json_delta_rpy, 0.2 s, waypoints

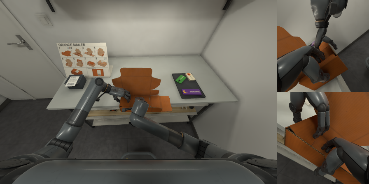R 450 3 839, -2 0 -100, 100 -3 -2, 71, tips 17 5 125, 28 93 125, 6 93 124, -16 89 121. L 488 105 874, 0 -25 -97, 1 97 -25, 48, tips 17 -15 123, 27 -79 124, 6 -80 124, -15 -79 121. Base. Head 0 52. Camera 122 0 1444, 62 0 -79, 0 -100 0

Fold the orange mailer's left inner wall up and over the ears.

{"right": {"position": {"x": -1.6, "y": -1.0, "z": -7.0}, "rotation": {"roll": 0.0, "pitch": 6.5, "yaw": 0.5}, "grip": 0.71, "thumb": {"thumb_x": 0.0, "thumb_y": -1.0, "thumb_z": 0.0}, "index": {"index_x": 0.0, "index_y": -3.8, "index_z": -0.4}, "middle": {"middle_x": 0.0, "middle_y": -2.8, "middle_z": 0.6}, "ring": {"ring_x": -0.1, "ring_y": -2.4, "ring_z": 0.0}}, "left": {"position": {"x": 1.0, "y": 0.2, "z": -4.1}, "rotation": {"roll": -0.6, "pitch": 0.3, "yaw": -0.3}, "grip": 0.31, "thumb": {"thumb_x": 1.0, "thumb_y": -10.0, "thumb_z": -1.0}, "index": {"index_x": 0.0, "index_y": 5.0, "index_z": 0.0}, "middle": {"middle_x": 0.0, "middle_y": 1.3, "middle_z": 0.0}, "ring": {"ring_x": 0.0, "ring_y": 0.7, "ring_z": 0.0}}, "base": {"forward": 0.0, "left": 0.0, "turn_left": -0.1}, "head": {"pan": -0.5, "tilt": -0.8}}
